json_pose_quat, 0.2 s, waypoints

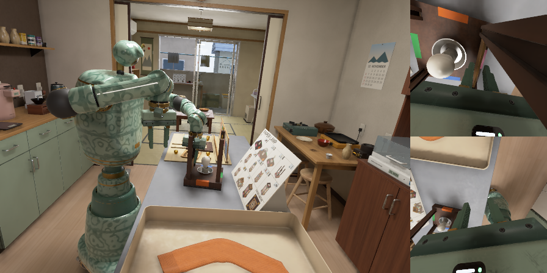R 420 -419 1120, 0 0 -100, -86 -51 0, 40. L 487 -109 940, -7 0 -100, -100 -4 7, 20. Base. Camera 678 -1165 1405, -12 95 -30, 99 15 7
{"right": {"position": [0.420, -0.419, 1.120], "rotation": [0.000, -0.870, 0.493, 0.001], "gripper": 0.040}, "left": {"position": [0.487, -0.109, 0.940], "rotation": [0.023, 0.720, -0.693, -0.025], "gripper": 0.020}, "base": [0.000, 0.000, 0.000]}

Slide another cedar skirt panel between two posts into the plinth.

{"right": {"position": [0.419, -0.418, 1.120]}, "left": {"position": [0.487, -0.108, 0.981], "rotation": [0.020, 0.721, -0.693, -0.024]}}
